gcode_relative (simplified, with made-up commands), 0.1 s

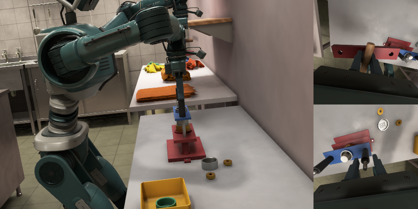R 383 -77 234, 0 -1 -100, -1 -100 1, 38. L 433 295 369, -1 0 -100, -1 -100 0, 22. Base. Camera 320 -1334 496, -2 97 -22, 99 -1 -11

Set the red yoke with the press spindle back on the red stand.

T1 G91 G1 X1.3 Y-1.3 Z14.4
T2 G91 G1 X-0.5 Y-2.5 Z0.1 A0.0 B0.0 C0.0 S0.0
